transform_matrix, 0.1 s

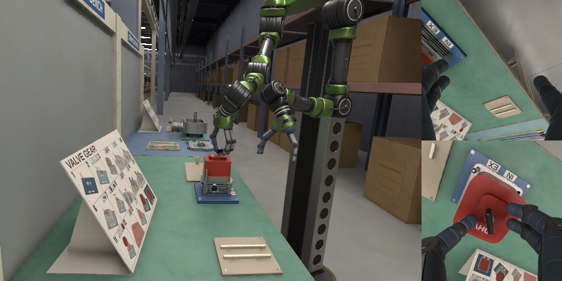R 547 124 190, -1 0 -100, -25 97 0, 37, tips 0 -28 145, 12 27 146, -12 27 146. L 397 278 200, 21 4 -98, -49 87 -7, 111, tips 0 65 146, 12 -63 147, -12 -63 147. Base. Camera 1092 1058 437, -46 -87 -19, -89 46 6
right matrix: -0.969 -0.245 -0.005 0.547 -0.245 0.969 -0.005 0.124 0.006 -0.003 -1.000 0.190; gripper: 0.037; thumb: 0.000 -0.028 0.145; index: 0.012 0.027 0.146; middle: -0.012 0.027 0.146
left matrix: -0.848 -0.487 0.211 0.397 -0.491 0.870 0.037 0.278 -0.201 -0.072 -0.977 0.200; gripper: 0.111; thumb: 0.000 0.065 0.146; index: 0.012 -0.063 0.147; middle: -0.012 -0.063 0.147
base: 0.000 0.000 0.000

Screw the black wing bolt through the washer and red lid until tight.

right matrix: -0.941 -0.337 -0.006 0.526 -0.337 0.941 -0.006 0.138 0.007 -0.004 -1.000 0.192; thumb: 0.000 -0.027 0.145; middle: -0.012 0.026 0.146
left matrix: -0.847 -0.487 0.212 0.396 -0.491 0.870 0.037 0.278 -0.202 -0.072 -0.977 0.200; middle: -0.012 -0.064 0.147
